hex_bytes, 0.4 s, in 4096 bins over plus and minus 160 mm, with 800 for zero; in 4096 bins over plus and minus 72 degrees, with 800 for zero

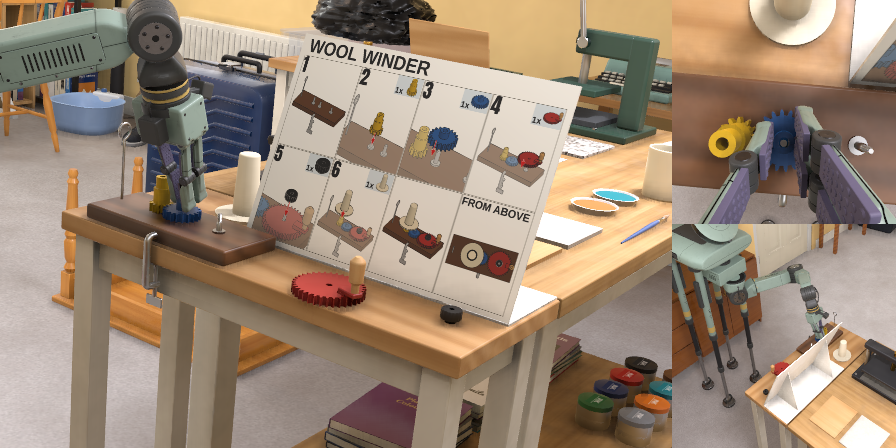R -171 404 1404, 18 94 29, 86 0 -52, 17. Base. Camera 467, 3 29 96, 99 -10 0

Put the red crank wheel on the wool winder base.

7FE800806800800800BC6800800800
